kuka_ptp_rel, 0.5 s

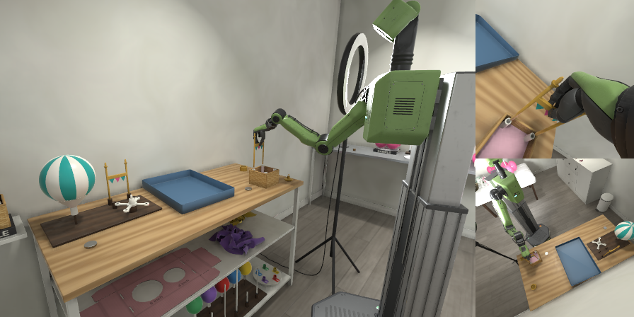R joints 31 25 93 -81 16, 627 -395 243, 11 -23 -97, 90 -39 20, 3, tips 15 36 124, 24 54 126, 6 55 126, -10 43 56. Torso joints 762. Base. Camera 308 1025 521, 29 -92 -25, -95 -30 1

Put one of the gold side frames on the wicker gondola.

PTP_REL {A1 -0.51, A2 -0.09, A3 -1.06, A4 0.90, A5 0.56}
GRIP(0.0)
